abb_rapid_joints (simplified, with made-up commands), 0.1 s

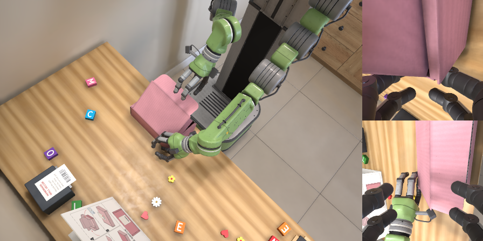R joints -35 -2 65 65 26 -125 -109, 562 47 248, 53 0 -85, -85 0 -53, 68, tips 18 -42 147, 18 42 147, -18 42 147, -18 -42 147. L joints 4 40 19 23 63 -81 -84, 723 93 58, 30 -58 -76, 14 82 -56, 17, tips 18 16 147, 18 -16 147, -18 -16 147, -18 16 146. Torso joints 752. Base. Camera 1057 356 1140, -39 -24 -89, -70 70 13
T_ROB_R: MoveAbsJ [-35.2,-2.0,64.9,64.7,25.5,-124.6,-108.8], v10, fine, tool0;
T_ROB_R: g_MoveTo 68.1;
T_ROB_R: Set_thumb [18.2,-42.1,146.6];
T_ROB_R: Set_index [18.4,41.9,146.8];
T_ROB_R: Set_middle [-18.4,41.7,146.6];
T_ROB_R: Set_ring [-18.4,-41.5,146.5];
T_ROB_L: MoveAbsJ [4.0,39.8,19.0,22.9,62.8,-80.9,-84.2], v10, fine, tool0;
T_ROB_L: g_MoveTo 16.7;
T_ROB_L: Set_thumb [18.4,16.4,146.6];
T_ROB_L: Set_index [18.4,-16.3,147.0];
T_ROB_L: Set_middle [-18.4,-15.9,146.8];
T_ROB_L: Set_ring [-18.4,16.0,146.3];
Set_torso [751.6];
Set_base [0.0,0.0,0.0];

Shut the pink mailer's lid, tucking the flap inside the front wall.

T_ROB_R: MoveAbsJ [-32.3,6.0,66.0,52.3,36.0,-131.8,-104.5], v500, fine, tool0;
T_ROB_R: g_MoveTo 68.2;
T_ROB_R: Set_thumb [18.2,-41.5,146.8];
T_ROB_R: Set_index [18.4,42.2,146.8];
T_ROB_R: Set_middle [-18.4,42.3,146.8];
T_ROB_R: Set_ring [-18.4,-42.4,146.6];
T_ROB_L: MoveAbsJ [4.0,39.9,18.9,22.8,62.9,-80.9,-84.3], v10, fine, tool0;
T_ROB_L: Set_thumb [18.5,16.0,146.5];
T_ROB_L: Set_index [18.4,-15.7,146.2];
T_ROB_L: Set_middle [-18.4,-15.8,146.1];
T_ROB_L: Set_ring [-18.4,15.8,146.1];
Set_base [-0.1,0.0,0.0];
